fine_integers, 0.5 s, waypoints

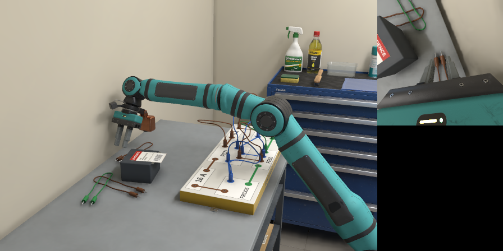R 938 -371 67, 27 41 -87, 83 -56 0, 28. Base. Camera 721 1123 703, -3 -93 -35, -100 4 -1
93776,-37143,6653,-24949,-13284,-6533,2800,0,0,0

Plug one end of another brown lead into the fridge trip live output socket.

92927,-39092,4847,-26301,-14353,-3496,1800,20,-31,0
